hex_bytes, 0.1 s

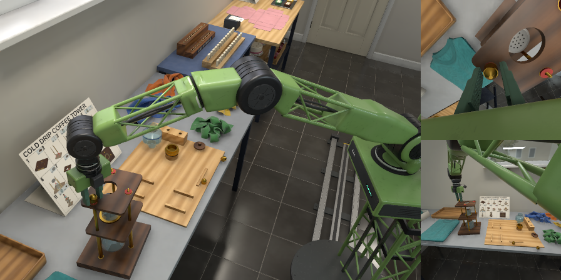R -259 868 747, 0 100 0, 67 0 74, 32. Base. Camera 1189, 7 63 78, 99 -10 0

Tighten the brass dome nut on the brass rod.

80080080080180162DB02800800800
